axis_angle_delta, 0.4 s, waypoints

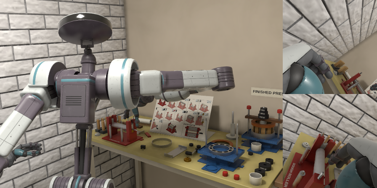R 492 -97 148, 11 17 -98, 69 70 20, 110, tips 22 -6 153, 34 122 156, 9 126 155. L 136 369 82, 46 -89 -4, -89 -46 -3, 60, tips 21 -18 153, 30 -98 155, 6 -98 154. Base. Camera -1166 -510 675, 96 20 -20, 19 -98 -5

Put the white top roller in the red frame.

right position: 4.5 0.3 7.5; rotation: -0.12 0.12 -0.99 5.4; gripper: 7.9; thumb: 0.0 1.8 0.0; index: 0.0 -1.4 -0.1; middle: 0.0 -1.8 0.0
left position: 0.0 0.0 0.0; gripper: 6.0; thumb: 0.0 0.0 0.0; index: 0.0 0.0 0.0; middle: 0.0 0.0 0.0
base: 0.0 0.0 0.0
